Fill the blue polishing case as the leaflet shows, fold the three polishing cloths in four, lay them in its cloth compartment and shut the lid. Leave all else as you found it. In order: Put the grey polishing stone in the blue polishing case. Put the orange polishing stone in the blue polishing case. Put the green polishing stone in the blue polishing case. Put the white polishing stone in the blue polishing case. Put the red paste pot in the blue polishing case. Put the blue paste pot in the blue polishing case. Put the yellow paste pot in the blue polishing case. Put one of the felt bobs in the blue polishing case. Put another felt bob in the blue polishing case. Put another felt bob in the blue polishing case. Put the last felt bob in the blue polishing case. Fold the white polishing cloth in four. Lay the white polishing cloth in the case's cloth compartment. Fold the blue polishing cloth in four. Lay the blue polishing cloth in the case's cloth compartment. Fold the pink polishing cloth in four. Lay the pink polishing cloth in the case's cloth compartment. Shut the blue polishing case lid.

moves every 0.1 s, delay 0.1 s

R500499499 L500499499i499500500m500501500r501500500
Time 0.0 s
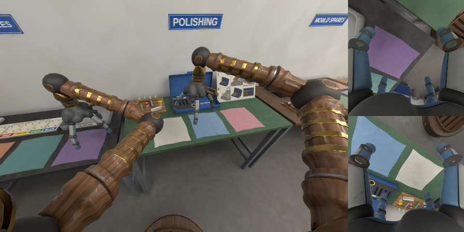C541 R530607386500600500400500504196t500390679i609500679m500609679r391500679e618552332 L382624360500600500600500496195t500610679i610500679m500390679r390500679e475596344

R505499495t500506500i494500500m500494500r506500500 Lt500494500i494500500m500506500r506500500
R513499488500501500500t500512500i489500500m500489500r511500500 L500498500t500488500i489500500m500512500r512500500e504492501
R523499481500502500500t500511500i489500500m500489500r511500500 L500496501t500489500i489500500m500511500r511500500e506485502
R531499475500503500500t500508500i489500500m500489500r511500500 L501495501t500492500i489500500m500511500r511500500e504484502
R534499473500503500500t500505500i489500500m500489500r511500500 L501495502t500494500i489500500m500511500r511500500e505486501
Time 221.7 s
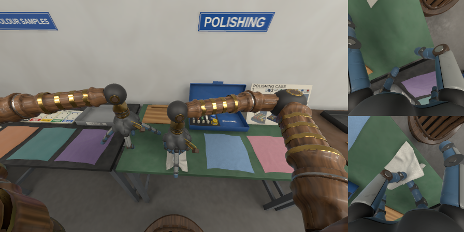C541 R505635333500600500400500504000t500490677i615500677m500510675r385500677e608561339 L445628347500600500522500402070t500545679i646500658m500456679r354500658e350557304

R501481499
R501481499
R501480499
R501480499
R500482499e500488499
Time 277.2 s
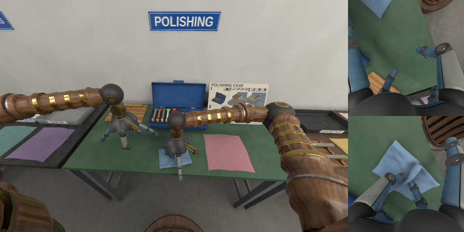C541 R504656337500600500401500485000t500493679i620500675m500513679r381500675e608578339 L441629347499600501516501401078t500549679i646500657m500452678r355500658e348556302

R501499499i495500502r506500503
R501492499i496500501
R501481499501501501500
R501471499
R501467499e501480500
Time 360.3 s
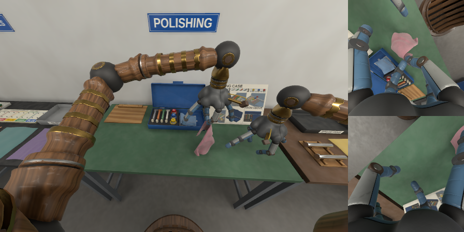C541 R602625334500600500490500599049t500466679i646500657m500534679r354500658e670553255 L541600351499600499510499400000t500509680i616500677m500491678r384500677e438547351

L480521496e481509501
L476518495
L474517495500499500500
L474516495
L475515495
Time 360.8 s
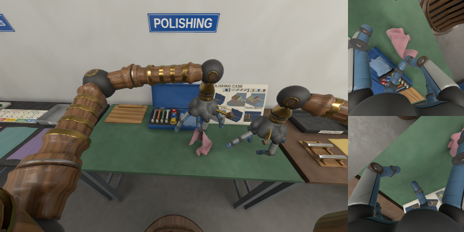C541 R603625334500600500490500599049t500466679i646500657m500534679r354500658e671553255 L530611349500600500511500401000t500509680i616500677m500491678r384500677e425552352

L475516494
L475517494e477510497
L475517495e477508496
L475517495
L475517494
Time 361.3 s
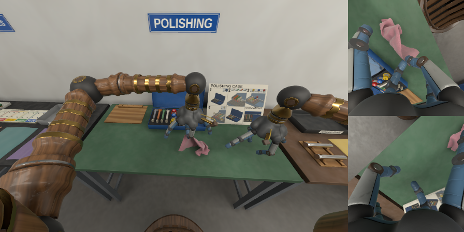C541 R603625334500600500490500599049t500466679i646500657m500534679r354500658e671553255 L516621347500600500511500401000t500509680i616500677m500491678r384500677e412558349

L476517494
L476517494
L475518494
L475518494e478510492
L476517494e477508491
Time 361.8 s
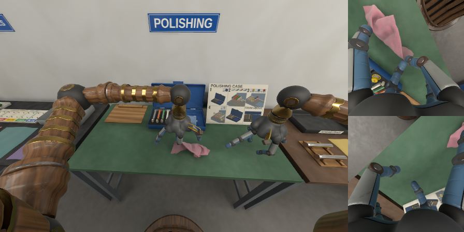C541 R603625334500600500490500599049t500466679i646500657m500534679r354500658e671553255 L504631344500600500511500401000t500509680i616500677m500491678r384500677e398564345

Re499498503 L476517495
L475517495
L475516495
L475518495
L475516495
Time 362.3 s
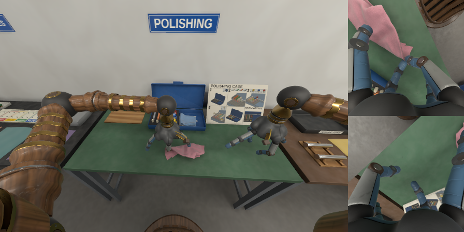C541 R603625334500600500490500599049t500466679i646500657m500534679r354500658e671553255 L491641342500600500511500401000t500509680i616500677m500491678r384500677e385570339

L477515496
L479513496
L484510497
L489507497
L494504498
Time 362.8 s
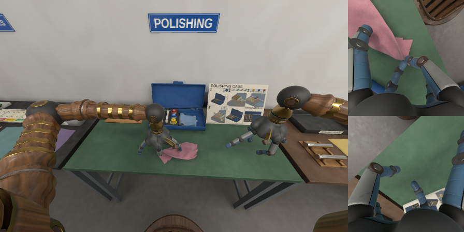C541 R603625335500600500490500599049t500466679i646500657m500534679r354500658e671553255 L480648340500600500511500401000t500509680i616500677m500491678r384500677e376574333

hold
hold
hold
hold
R494501501500496499500t500495500m500505500
R488505504500491499500
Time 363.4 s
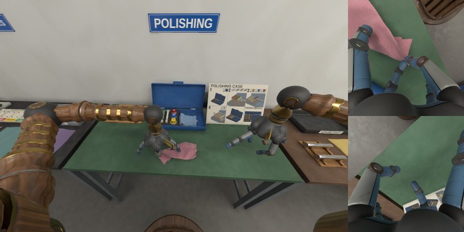C541 R602626335501600500486500599054t500463679i646500657m500537679r354500658e671553256 L479649340500600500511500401000t500509680i616500677m500491678r384500677e376574333

R483508507500487500500t500496500
R480509508500485500500m500502500
R478510508500483500500
R478510509500483500500
R479509509500483500500
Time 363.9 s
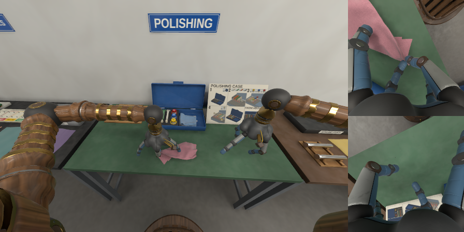C541 R592631340501600500459501591060t500460679i646500657m500539679r354500658e668557269 L479649340500600500511500401000t500509680i616500677m500491678r384500677e376574333

R478509508500483500500e492505526
R478510508500483500500
R479510509501483500500
R479510509501483501500
R478510509500483500500
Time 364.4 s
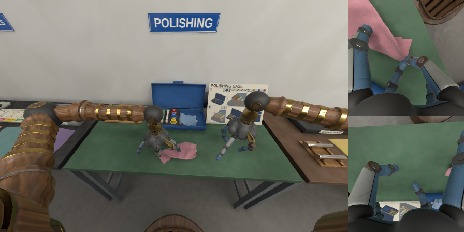C541 R581637345500600500431500573060t500460679i646500657m500539679r354500658e664561283 L479649340500600500511500401000t500509680i616500677m500491678r384500677e376574333

R479510509500483500500
R479510508500484500500e489506523
R479510508501484500500e486505524
R479510509501483500500e488506522 L499499499
R480509508500484500500
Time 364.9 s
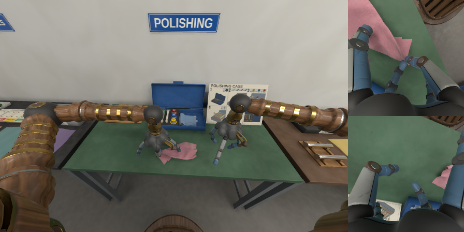C541 R569643350501600499411501546060t500460679i646500657m500539679r354500658e657565296 L479649340500600500511500401000t500509680i616500677m500491678r384500677e376574333

R482507507500487500500
R486506505501490501500
R491504503501493501500
R495501501500496500500
hold
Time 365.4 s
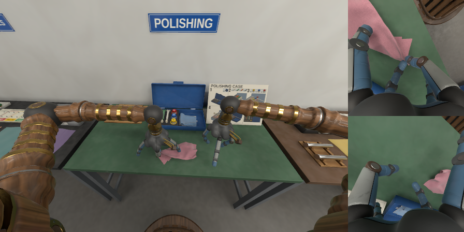C541 R563647353500600499405501530060t500460679i646500657m500539679r354500658e652568302 L479649340500600500511500401000t500509680i616500677m500491678r384500677e376574333

hold
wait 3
R500500499
hold
R500499499
hold
